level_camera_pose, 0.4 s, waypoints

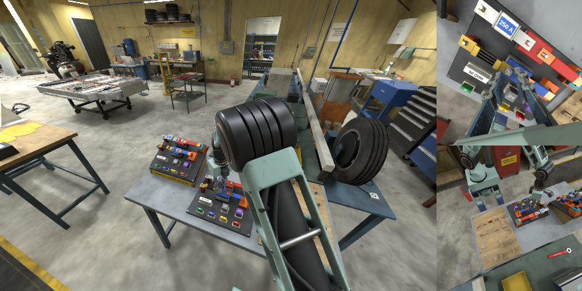R 11 598 463, 0 100 0, 88 0 48, 23. Base. Camera 690, 0 59 81, 100 0 0
R503650366500600500588500548023 B500500500

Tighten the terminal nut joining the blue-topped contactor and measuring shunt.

R504651367500600500517500599023
